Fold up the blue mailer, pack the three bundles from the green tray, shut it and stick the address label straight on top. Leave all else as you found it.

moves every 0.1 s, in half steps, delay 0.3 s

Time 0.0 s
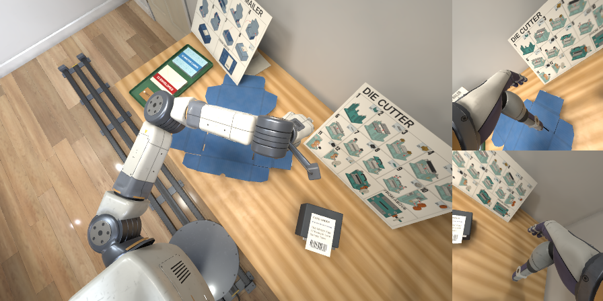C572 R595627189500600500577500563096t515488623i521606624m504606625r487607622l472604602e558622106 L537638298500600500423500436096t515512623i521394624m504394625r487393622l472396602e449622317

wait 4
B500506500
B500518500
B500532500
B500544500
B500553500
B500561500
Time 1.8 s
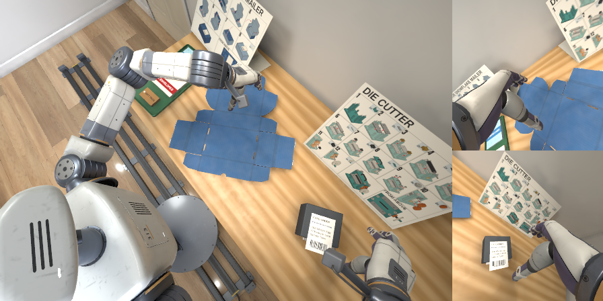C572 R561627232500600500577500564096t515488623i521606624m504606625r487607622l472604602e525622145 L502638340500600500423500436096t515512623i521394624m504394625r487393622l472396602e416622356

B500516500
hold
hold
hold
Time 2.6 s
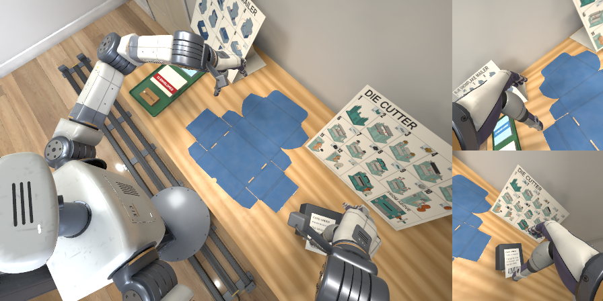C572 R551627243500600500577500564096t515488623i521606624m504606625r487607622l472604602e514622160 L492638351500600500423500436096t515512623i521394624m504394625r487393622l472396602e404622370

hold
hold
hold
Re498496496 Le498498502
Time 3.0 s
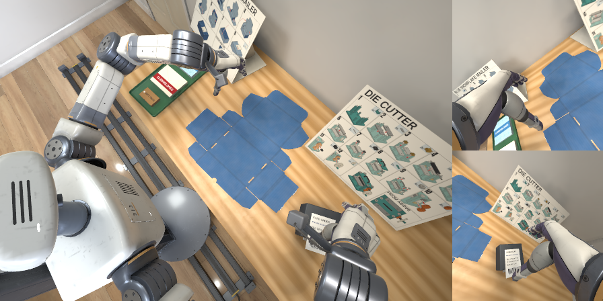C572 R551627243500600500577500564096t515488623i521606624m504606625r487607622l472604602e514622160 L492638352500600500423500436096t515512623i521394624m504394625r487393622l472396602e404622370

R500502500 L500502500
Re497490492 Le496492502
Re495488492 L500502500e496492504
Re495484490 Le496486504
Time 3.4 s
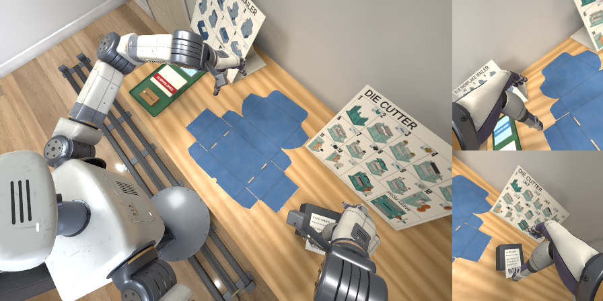C572 R551627243500600500577500564096t515488623i521606624m504606625r487607622l472604602e513622160 L492638352500600500423500436096t515512623i521394624m504394625r487393622l472396602e404622371

Re495484490 Le496488504
Re495480490 Le494486505
Re493480489 Le494486505
Re493478489 Le494484505
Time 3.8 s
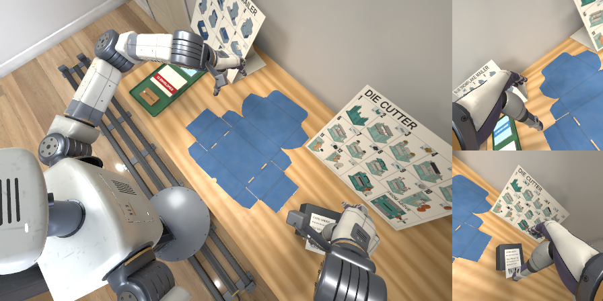C572 R551627243500600500577500564096t515488623i521606624m504606625r487607622l472604602e513620158 L492638352500600500423500436096t515512623i521394624m504394625r487393622l472396602e404620371

Re493474489 Le494482505
Re491470487 Le494480505
Re491470487 Le494480505
Re491468487 L500502500e494480503
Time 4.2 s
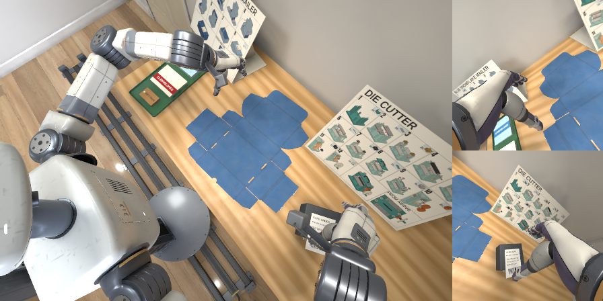C572 R551627243500600500577500564096t515488623i521606624m504606625r487607622l472604602e512616156 L492638352500600500423500436096t515512623i521394624m504394625r487393622l472396602e403617372

Re491468489 Le494478505
Re493472489 Le494482503
Re493470491 Le494480503
Re493466491 Le494478503
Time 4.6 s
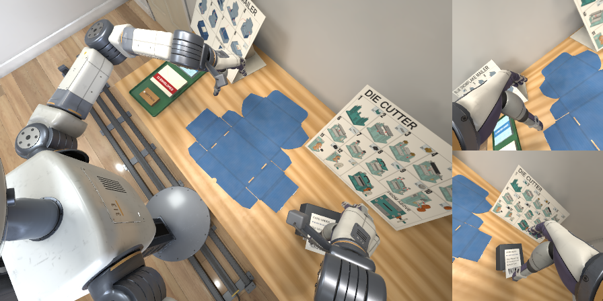C572 R551627243500600500577500564096t515488623i521606624m504606625r487607622l472604602e510608153 L492638352500600500423500436096t515512623i521394624m504394625r487393622l472396602e401612373

Re491464489 Le494478503
Re493466491 Le496478500
Re493466493 Le496478500
Re493466493 Le496480500
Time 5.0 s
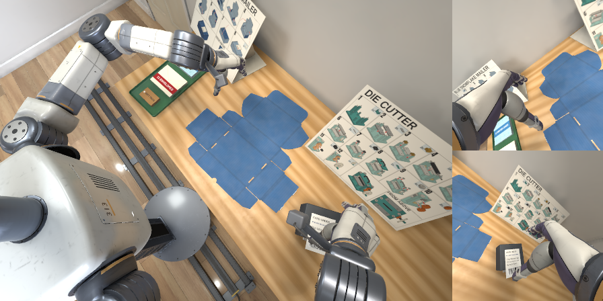C572 R551627243500600500577500564096t515488623i521606624m504606625r487607622l472604602e509603152 L492638352500600500423500436096t515512623i521394624m504394625r487393622l472396602e400608373

Re493466493 Le496480500
Re495468494 Le496480500
Re496470496 Le496482500
Re498472496 Le496482498
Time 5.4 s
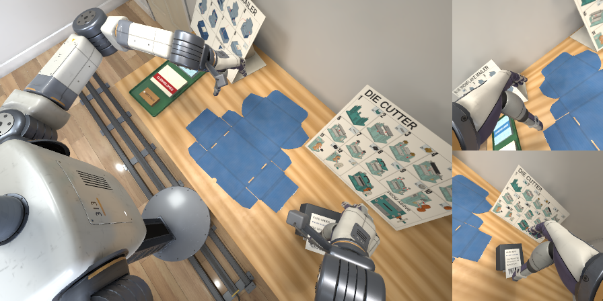C572 R551627243500600500577500564096t515488623i521606624m504606625r487607622l472604602e507594150 L492638352500600500423500436096t515512623i521394624m504394625r487393622l472396602e399603373

Re498468496 Le496480498
Re498462496 Le496476498
Re498458496 L500500500e496474498
Re498456496 Le496474498
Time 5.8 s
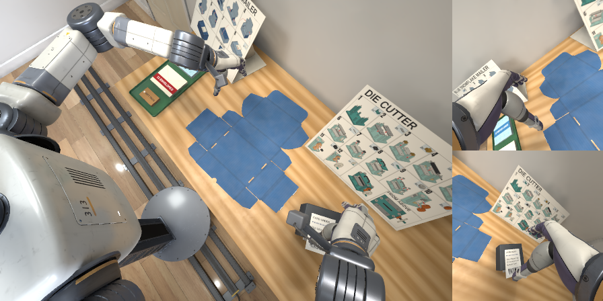C572 R551627243500600500577500564096t515488623i521606624m504606625r487607622l472604602e506588149 L492638352500600500423500436096t515512623i521394624m504394625r487393622l472396602e398599373

Re498460498 Le496476498
Re500466498 Le498480498
Re500472500 L500500500e498484498
Re500476500 L500498500e498486498
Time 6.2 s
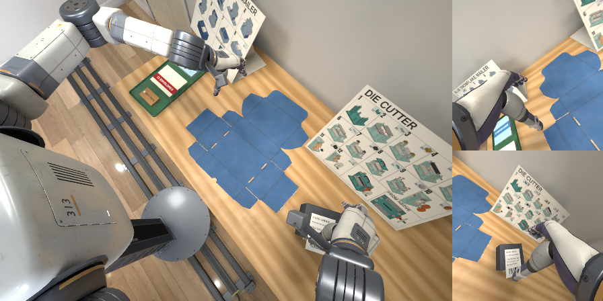C572 R551627243500600500577500564096t515488623i521606624m504606625r487607622l472604602e506582149 L492638352500600500423500436096t515512623i521394624m504394625r487393622l472396602e398595373

R500498500e500478500 Le498486498
Re500482500
hold
Re500488500 L500500500e500494498
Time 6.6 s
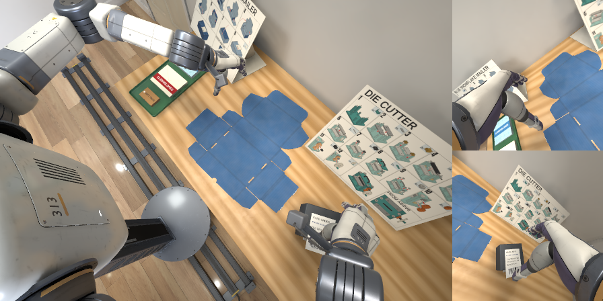C572 R551627243500600500577500564096t515488623i521606624m504606625r487607622l472604602e506575149 L492638352500600500423500436096t515512623i521394624m504394625r487393622l472396602e397591373

Le498492500
hold
hold
hold
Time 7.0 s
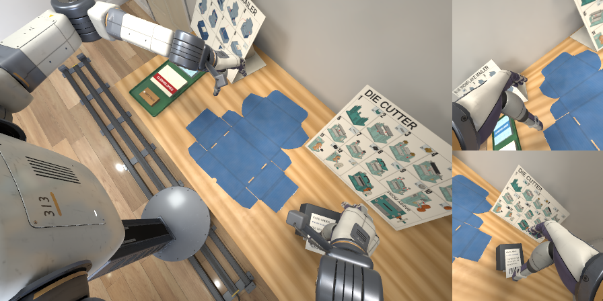C572 R551627243500600500577500564096t515488623i521606624m504606625r487607622l472604602e506572149 L492638352500600500423500436096t515512623i521394624m504394625r487393622l472396602e397589372

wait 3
Li501500500r500507501l500501501
Li502500500m501500500r500533498l502518507
Lm502500500r502562474l505549500
Li502500500r502556453l507563475
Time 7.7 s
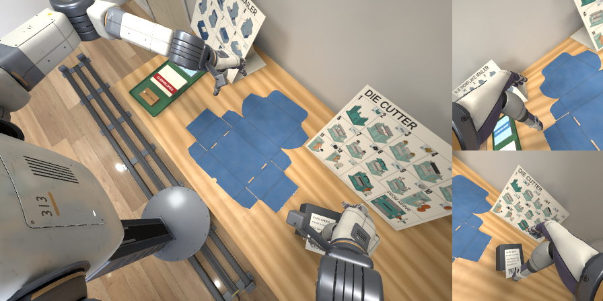C572 R551627243500600500577500564096t515488623i521606624m504606625r487607622l472604602e506572149 L492638352500600500423500436096t515512623i521394624m504394625r487393622l472396602e397589372

Lr503533451l505546452
Lr502508470l504519460
Lr500501490l500501479
Ll501500496
